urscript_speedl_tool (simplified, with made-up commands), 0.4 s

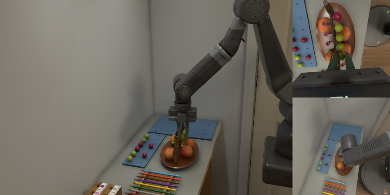R 125 593 1160, 0 100 0, 97 0 -26, 20. Camera 703, -2 34 94, 100 5 0

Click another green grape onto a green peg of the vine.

speedl(in_tool([0.002, 0.000, 0.018, 0.00, 0.00, 0.00]), a=5)
rq_move(254)
